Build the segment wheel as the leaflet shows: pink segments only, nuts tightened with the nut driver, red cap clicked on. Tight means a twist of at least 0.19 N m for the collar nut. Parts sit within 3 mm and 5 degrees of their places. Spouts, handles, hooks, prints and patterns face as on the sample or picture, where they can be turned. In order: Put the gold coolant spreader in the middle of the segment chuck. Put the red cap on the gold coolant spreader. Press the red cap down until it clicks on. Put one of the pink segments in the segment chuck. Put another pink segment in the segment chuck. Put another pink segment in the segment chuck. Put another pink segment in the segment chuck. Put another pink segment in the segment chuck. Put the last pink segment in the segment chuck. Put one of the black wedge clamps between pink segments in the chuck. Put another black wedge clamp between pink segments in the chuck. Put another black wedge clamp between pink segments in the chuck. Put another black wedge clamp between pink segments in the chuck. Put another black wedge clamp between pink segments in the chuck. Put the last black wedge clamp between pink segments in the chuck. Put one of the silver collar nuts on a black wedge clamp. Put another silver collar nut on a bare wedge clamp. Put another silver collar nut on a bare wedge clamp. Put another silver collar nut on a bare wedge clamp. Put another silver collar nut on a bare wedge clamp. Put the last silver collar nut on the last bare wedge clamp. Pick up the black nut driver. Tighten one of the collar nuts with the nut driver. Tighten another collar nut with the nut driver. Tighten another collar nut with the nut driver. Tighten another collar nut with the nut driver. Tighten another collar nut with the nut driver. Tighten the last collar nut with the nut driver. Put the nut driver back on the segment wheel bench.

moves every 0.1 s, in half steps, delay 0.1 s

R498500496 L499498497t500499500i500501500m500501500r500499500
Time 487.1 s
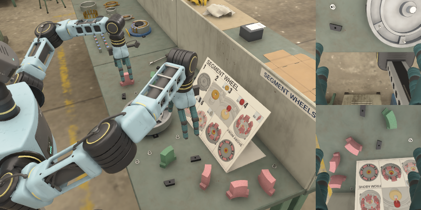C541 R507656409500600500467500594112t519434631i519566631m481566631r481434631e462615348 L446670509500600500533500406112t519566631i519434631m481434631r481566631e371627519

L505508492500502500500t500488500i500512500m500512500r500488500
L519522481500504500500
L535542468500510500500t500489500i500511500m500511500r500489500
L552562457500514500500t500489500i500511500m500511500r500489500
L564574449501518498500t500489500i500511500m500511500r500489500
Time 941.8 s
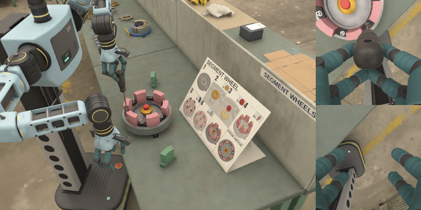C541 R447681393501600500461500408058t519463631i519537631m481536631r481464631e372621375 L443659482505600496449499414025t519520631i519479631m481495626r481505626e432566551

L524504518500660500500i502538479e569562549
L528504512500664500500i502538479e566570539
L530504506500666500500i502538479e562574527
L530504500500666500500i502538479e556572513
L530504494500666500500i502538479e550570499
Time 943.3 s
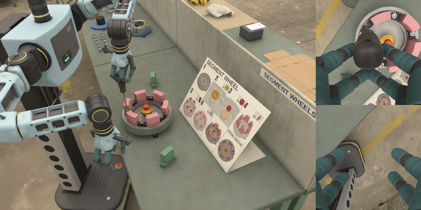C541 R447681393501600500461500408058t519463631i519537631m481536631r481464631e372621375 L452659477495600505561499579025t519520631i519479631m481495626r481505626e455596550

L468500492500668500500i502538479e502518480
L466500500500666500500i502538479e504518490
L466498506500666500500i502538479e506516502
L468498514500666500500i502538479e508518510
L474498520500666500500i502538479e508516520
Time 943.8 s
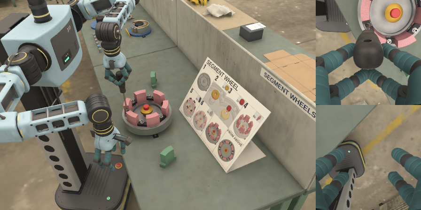C541 R447681393501600500461500408058t519463631i519537631m481536631r481464631e372621375 L446659475502600507598499479025t519520631i519479631m481495626r481505626e456600547

L478500524500666500500i502538479e510518528
L482500528500666500500i502538479e510520534
L486500530500658500500i502538479e510520538
L492498524500616500500i502538479
L496498516500568500500i502538479
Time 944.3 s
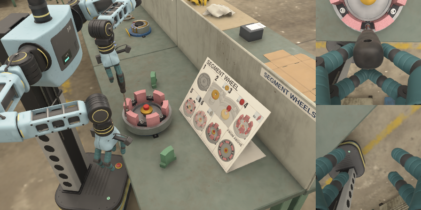C541 R447681393501600500461500408058t519463631i519537631m481536631r481464631e372621375 L442659479507600501525499403025t519520631i519479631m481495626r481505626e458603553

Li502538479
Li502538479m500518489
Li502538479
Li502538479
Li502538479
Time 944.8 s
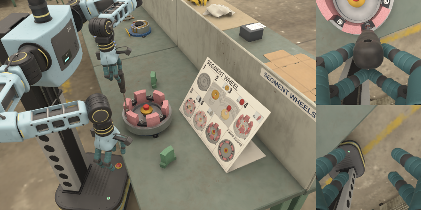C541 R447681393501600500461500408058t519463631i519537631m481536631r481464631e372621375 L442659480507600499495499400025t519520631i519479631m481495626r481505626e458605555

L498494502500498500500i502538479
L498492500500490500500i502538479
L500490494500460500500i502538479
L502492488500424502500i502538479
L506496482500388502500i502538479e492484470
L510498480500364500500i502538479e490480466
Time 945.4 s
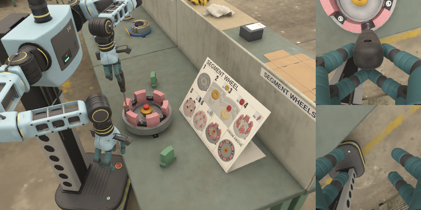C541 R447681393501600500461500408058t519463631i519537631m481536631r481464631e372621375 L442658479506600500512499401025t519520631i519479631m481495626r481505626e458604554

L514498482500350500500i502538479e490480470
L518498484500342498500i502538479e490480474
L520498488500340498500i502538479e492484480
L524498494500340498500i502538479e492482488
L524498500500340498500i502538479e494484496
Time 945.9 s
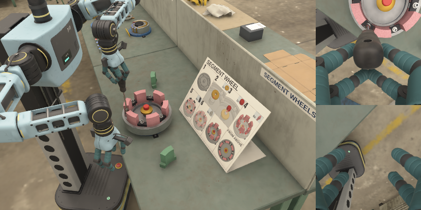C541 R447681393501600500461500408058t519463631i519537631m481536631r481464631e372621375 L445658476503600505589500454025t519520631i519479631m481495626r481505626e456600548

L526498504498340500500i502538479e496484504
L524498510498338500500i502538479e496484512
L522498516500338500500i502538479e496480518
L518498522500338500500i502538479e496480524
L514498524500340500500i502538479e494476530
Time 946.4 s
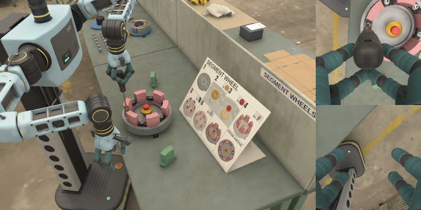C541 R447681393501600500461500408058t519463631i519537631m481536631r481464631e372621375 L450659476497600505582499557025t519520631i519479631m481495626r481505626e455597549

L508498528500340500500i502538479e492472534
L504498530500340500500i502538479e490468536
L498498530500338500500i502538479e486464536
L492498530500338500500i502538479e482460534
L486498528500338500500i502538479e476454530
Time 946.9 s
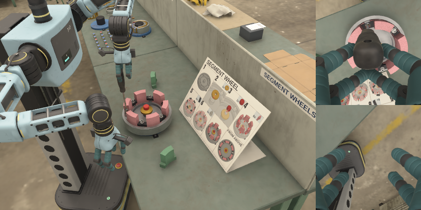C541 R447681393501600500461500408058t519463631i519537631m481536631r481464631e372621375 L452659480494600500488499599025t519520631i519479631m481495626r481505626e454591556

L480498524500338500500i502538479e472450522
L476498520500338500500i502538479e466446514
L474498514498338500500i502538479e460442504
L472498510498340500500i502538479e454440492
L472498504498340500500i502538479e450438481
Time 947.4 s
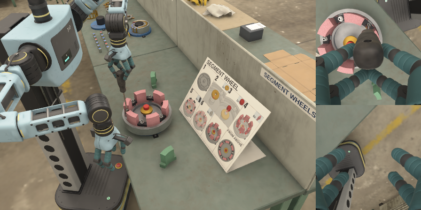C541 R447681393501600500461500408058t519463631i519537631m481536631r481464631e372621375 L449659484498600495407500536025t519520631i519479631m481495626r481505626e448581560

L472498498498340500500i502538479e444440469
L472498492500338502500i502538479e438442457
L476498488500338500500i502538479e433446447
L480498484500346500500i502538479e433452443
L488498488498386500500i502538479
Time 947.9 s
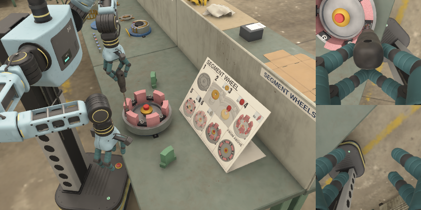C541 R447681393500600500461500408058t519463631i519537631m481536631r481464631e372621375 L444658483503600495424499434025t519520631i519479631m481495626r481505626e437569554

Li502538479
L498498500498470500500i502538479
L498498502i502538479
Li502538479
Li502538479
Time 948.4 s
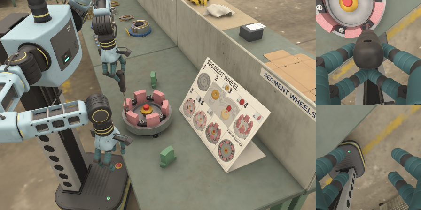C541 R447681393501600500461500408058t519463631i519537631m481536631r481464631e372621375 L443658482505600497466499406025t519520631i519479631m481495626r481505626e431565549

Li502538479
Li502538479
Li502538479
L498498504500502498500i502538479
L496500506500506498500i502538479
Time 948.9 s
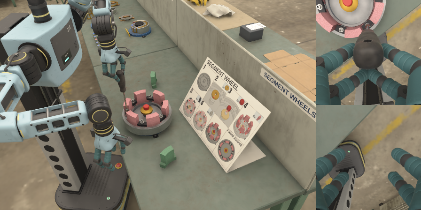C541 R447681393501600500461500408058t519463631i519537631m481536631r481464631e372621375 L443658481505600497466499406025t519520631i519479631m481495626r481505626e430565549

L496502506500514500500i502538479
L496504508500526500500i502538479
L502506512500554500500i502538479
L508504518500594500500i502538479e544530536
L516504522500626500500i502538479e558544545
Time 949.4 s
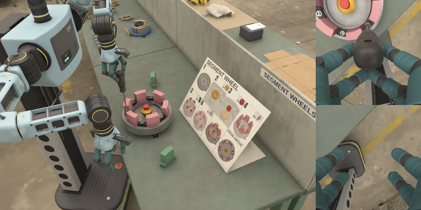C541 R447681393501600500461500408058t519463631i519537631m481536631r481464631e372621375 L443659482505600496449499414025t519520631i519479631m481495626r481505626e432566551

L520504520500648500500i502538479e564554547
L526504516500656500500i502538479e564562543
L528504510500660500500i502538479e562568533
L526500506500648500500i502538479e552564523
L522500502500630500500i502538479e542554512
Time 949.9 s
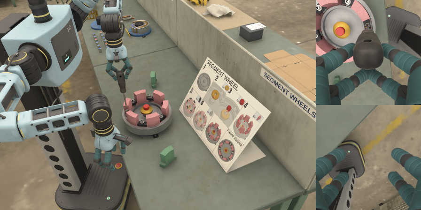C541 R447681393501600500461500408058t519463631i519537631m481536631r481464631e372621375 L447659485499600494400499495025t519520631i519479631m481495626r481505626e444576559

L518500498500612500500i502538479e532546504
L516500496500600500500i502538479e526540496
L514500492500596500500i502538479e524536492
L512500492500594500500i502538479e520534488
L510500490500594500500i502538479e518532484
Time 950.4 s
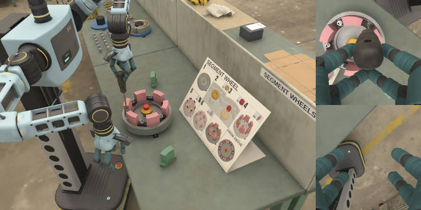C541 R447681393501600500461500408058t519463631i519537631m481536631r481464631e372621375 L451660484495600496423499564025t519520631i519479631m481495626r481505626e450585561

L508500488500594500500i502538479e516530482
L506500486498594500500i502538479e514528480
L504500486498594500500i502538479
L502500486498594500500i502538479
L500500486500592498500i502538479
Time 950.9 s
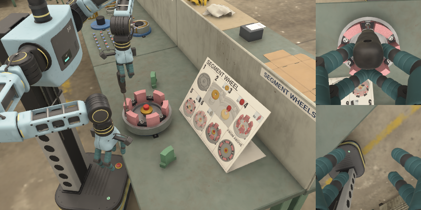C541 R447681393501600500461500408058t519463631i519537631m481536631r481464631e372621375 L453660481494600499476499597025t519520631i519479631m481495626r481505626e453590557

L498500484500592498500i502538479
L496500484500592498500i502538479e506518472
L492500486500594500500i502538479e504516474
L490500486500594500500i502538479e502514476
L488498488500594500500i502538479e502516476
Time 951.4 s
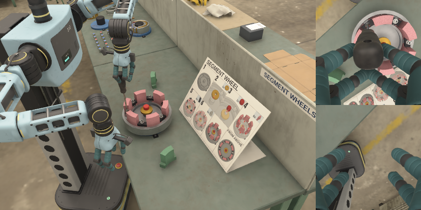C541 R447681393501600500461500408058t519463631i519537631m481536631r481464631e372621375 L452660478495600503538499593025t519520631i519479631m481495626r481505626e455595553

L488498488500592500500i502538479e502516478
L486500490500592500500i502538479e502514480
L484500490500592500500i502538479e502512482
L484498494500594500500i502538479e502512486
L482498496500594500500i502538479e502512488
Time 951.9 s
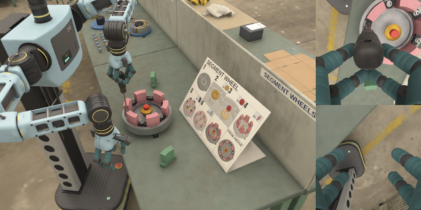C541 R447681393501600500461500408058t519463631i519537631m481536631r481464631e372621375 L450660475498600506585499553025t519520631i519479631m481495626r481505626e455598549

L480498498500594500500i502538479e502512490
L480498500500592500500i502538479e502510492
L480498502500592500500i502538479e502508496
L480498504500592500500i502538479e504512500
L480498506500594500500i502538479e504510502
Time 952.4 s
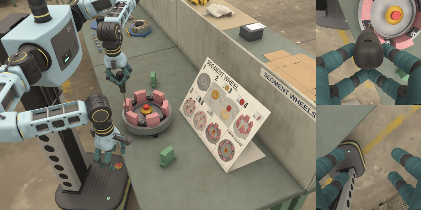C541 R447681393501600500461500408058t519463631i519537631m481536631r481464631e372621375 L447660475501600506600499493025t519520631i519479631m481495626r481505626e456600547

L482498508500594500500i502538479e504510504
L482498510500594500500i502538479e504508506
L484498512500592500500i502538479e504508510
L484498514500592500500i502538479e506512514
L484498516500594500500i502538479e506514514
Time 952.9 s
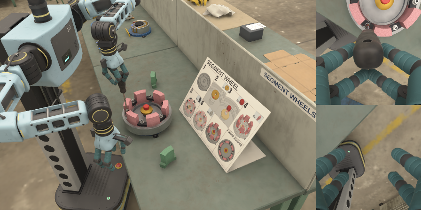C541 R447681393501600500461500408058t519463631i519537631m481536631r481464631e372621375 L444660476505600504576499436025t519520631i519479631m481495626r481505626e457601548

L488498516500594500500i502538479e506512516
L490498518500594500500i502538479e506512518
L492498518500594500500i502538479e506512520
L492498520500594500500i502538479e506514522
L494498518500580500500i502538479e504510520
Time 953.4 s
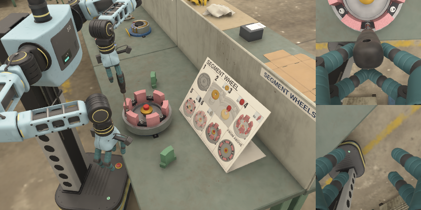C541 R447681393501600500461500408058t519463631i519537631m481536631r481464631e372621375 L442660479506600500524499403025t519520631i519479631m481495626r481505626e458604552

L496498512500554500500i502538479
L498498502500500500500i502538479
Li502538479
L498498498500484500500i502538479
Li502538479
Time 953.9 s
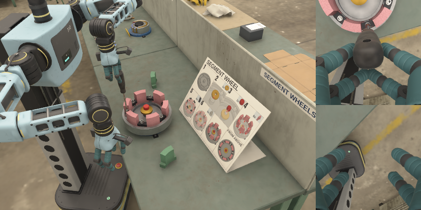C541 R447681393501600500461500408058t519463631i519537631m481536631r481464631e372621375 L442660480506600499506499400025t519520631i519479631m481495626r481505626e458605554

Li503538479
L498498504i503538479
L498498502500494498500i503538479
L498498500500484498500i503538479
L498494500500480498500i503538479
L498486500i503538479
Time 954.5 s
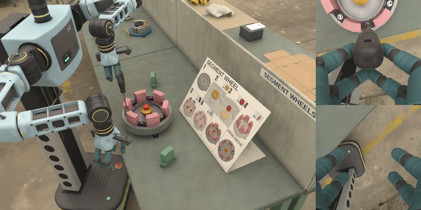C541 R447681393501600500461500408058t519463631i519537631m481536631r481464631e372621375 L442660479506600500511499401025t519520631i519479631m481495626r481505626e458605554

L498476500500488500500i503538479
L500468500500488500500i503538479
L502468500500474500500i503538479
L506472498500456500500i503538479
L508478496500432500500i503538479e494480490
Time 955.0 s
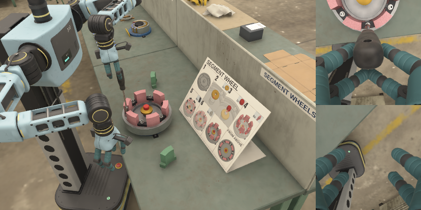C541 R447681393501600500461500408058t519463631i519537631m481536631r481464631e372621375 L443655479506600501523499403025t519520631i519479631m481495626r481505626e458603553

L512480492500410500500i503538479e492476486
L514480492500388500500i503538479e490474484
L516480490498368500500i503538479e488472482
L518480490498356498500i503538479e486470484
L518480490500348498500i503538479e486472484
